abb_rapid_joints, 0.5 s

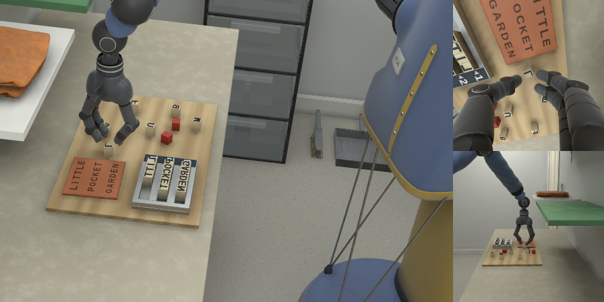R joints 126 14 -140 96 -48 30 -158, 830 -98 69, 1 0 -100, 82 -58 1, 25, tips 0 -24 177, 15 23 178, -15 23 178. Torso joints 544. Base. Camera 955 1358 1148, -22 -76 -61, -97 21 9
MoveAbsJ [125.6,14.3,-140.1,95.5,-47.5,30.0,-157.5], vmax, fine, tool0;
g_MoveTo 24.9;
Set_thumb [0.0,-24.3,176.8];
Set_index [15.2,23.4,178.0];
Set_middle [-15.2,22.9,177.7];
Set_torso [544.3];
Set_base [0.0,0.0,0.0];

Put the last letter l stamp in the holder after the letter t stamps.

MoveAbsJ [122.9,15.6,-137.7,95.3,-50.1,27.5,-158.6], vmax, fine, tool0;
g_MoveTo 25.4;
Set_thumb [0.0,-24.4,176.8];
Set_index [15.2,24.0,178.3];
Set_middle [-15.2,22.3,177.8];
Set_torso [543.3];
